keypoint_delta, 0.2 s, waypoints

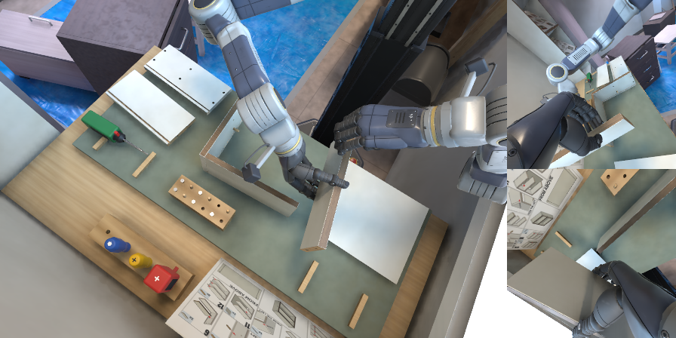R 197 576 175, 87 21 -44, -19 98 8, 96, tips 15 -13 122, 21 106 124, 4 105 125, -12 105 121, -28 100 104. L 235 488 248, -8 100 3, 94 9 -33, 33, tips 15 -23 124, 21 -71 125, 4 -71 125, -13 -71 122, -27 -74 109. Base. Camera 840, 7 93 35, 100 -7 0

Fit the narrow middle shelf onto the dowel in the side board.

R500500500498506501502492500t499522504i500483504m500490501r500494501l500500500 L499505500505500499497499502t500500500i500500500r500500500l500500500 B500500500
